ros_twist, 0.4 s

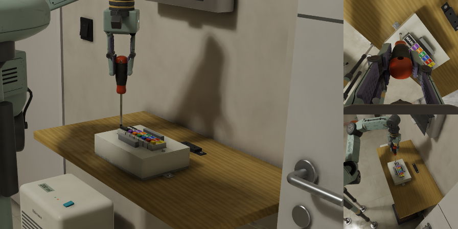R 608 -47 228, 0 0 -100, 44 -90 0, 30. Base. Camera -564 -898 543, 82 49 -29, 52 -85 3

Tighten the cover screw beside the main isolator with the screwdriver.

twist: {linear: {x: -0.001, y: 0.002, z: -0.001}, angular: {x: -0.01, y: -0.02, z: -2.20}}
gripper: {position: 0.020}
cmd_vel: {linear: {x: 0.000, y: 0.000}, angular: {z: 0.000}}
